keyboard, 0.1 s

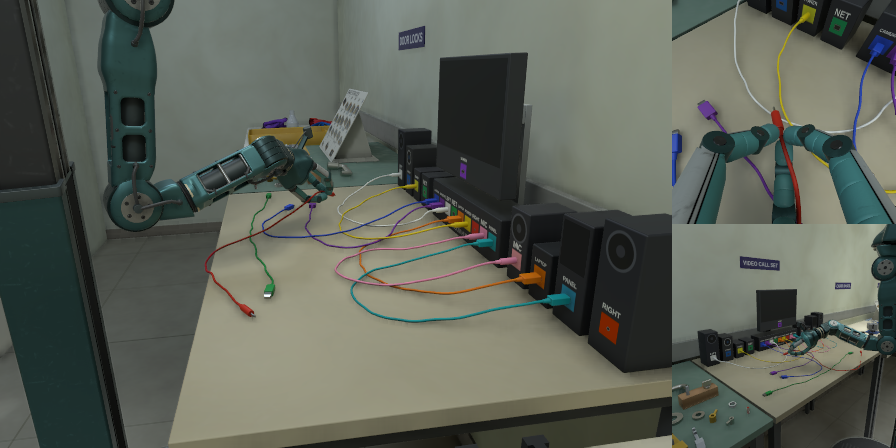R -38 284 1151, 57 63 53, 40 35 -85, 5, tips 0 -14 152, 7 4 153, -7 4 153. Base. Camera 1210, -1 30 95, 100 3 0

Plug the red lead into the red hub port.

> d15 r1 s16 k2 e2 l3 x2
